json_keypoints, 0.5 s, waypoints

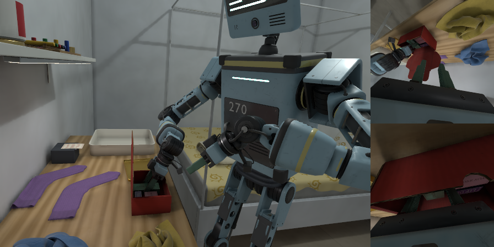R 403 -222 27, 47 -19 -86, 36 93 -1, 61. L 395 76 238, 33 -63 -71, 89 46 0, 32. Base. Camera 796 560 523, -57 -78 -24, -82 57 7
{"right": {"points": [346.8, -199.9, 130.6, 388.4, -259.9, 27.3, 417.3, -184.6, 26.6]}, "left": {"points": [356.0, 150.9, 322.7, 418.2, 87.5, 238.0, 372.2, 63.7, 237.9]}, "base": [0.0, 0.0, 0.000]}

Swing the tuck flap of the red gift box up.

{"right": {"points": [343.3, -199.1, 149.5, 385.1, -259.7, 46.2, 414.4, -182.7, 45.8]}, "left": {"points": [368.2, 130.3, 332.6, 425.7, 65.0, 246.0, 378.2, 44.5, 245.3]}, "base": [-0.3, 0.2, 0.000]}
